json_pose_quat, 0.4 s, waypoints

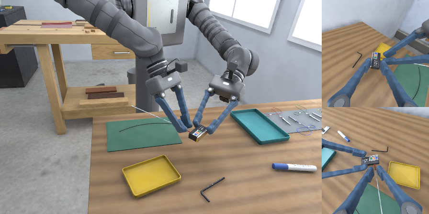R 615 -288 118, 58 14 -80, 24 -97 0, 10. L 647 -240 123, 21 -79 -57, -97 -25 0, 28. Camera 965 -655 476, -67 53 -51, 59 80 6
{"right": {"position": [0.615, -0.288, 0.118], "rotation": [0.038, -0.942, -0.116, -0.314], "gripper": 0.010}, "left": {"position": [0.647, -0.240, 0.123], "rotation": [0.282, 0.701, -0.544, 0.365], "gripper": 0.028}}

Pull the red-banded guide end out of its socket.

{"right": {"position": [0.620, -0.287, 0.111], "rotation": [0.038, -0.941, -0.115, -0.314]}, "left": {"gripper": 0.000}}
